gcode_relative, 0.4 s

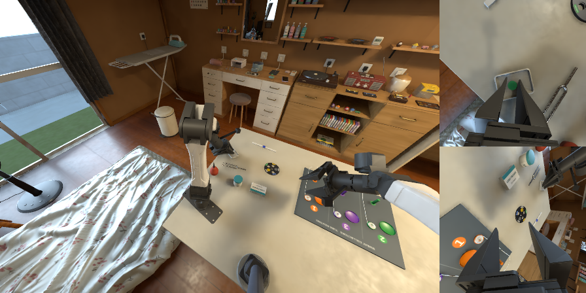R 346 -6 128, 9 71 -70, 11 69 72, 60. L 388 380 18, 36 -31 -88, -70 -72 -3, 22. Camera -99 53 647, 53 46 -71, 66 -75 0

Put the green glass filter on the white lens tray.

T1 G91 G1 X0.3 Y-0.3 Z0.2
T2 G91 G1 X-7.8 Y1.2 Z31.4 A-2.2 B-1.0 C-0.3 S35.3
